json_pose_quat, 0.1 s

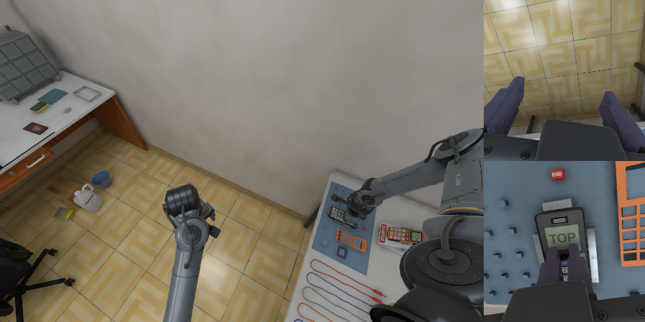R 121 -622 833, -5 -21 -98, -36 92 -17, 12. L 456 -81 1074, 0 0 -100, 0 -100 0, 94. Base. Camera 213 -49 1731, 43 -39 -82, -68 -74 0
{"right": {"position": [0.121, -0.622, 0.833], "rotation": [0.046, 0.178, -0.978, 0.098], "gripper": 0.012}, "left": {"position": [0.456, -0.081, 1.074], "rotation": [0.000, 1.000, 0.000, 0.000], "gripper": 0.094}, "base": [0.000, 0.000, 0.000]}

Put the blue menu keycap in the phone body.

{"right": {"position": [0.123, -0.620, 0.833], "rotation": [0.044, 0.178, -0.978, 0.096], "gripper": 0.027}}
